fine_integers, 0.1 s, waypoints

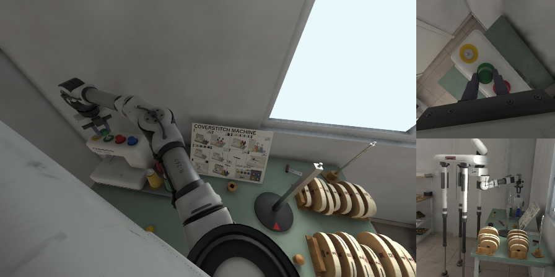R 429 703 1033, 3 19 -98, 98 -20 -1, 30. Base. Head 29 46. Camera 241 39 1479, 61 33 -72, 48 -88 0
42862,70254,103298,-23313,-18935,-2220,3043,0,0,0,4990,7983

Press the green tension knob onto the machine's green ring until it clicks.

42857,70246,103305,-23367,-18792,-2130,1835,-9,-47,-2,4985,7983
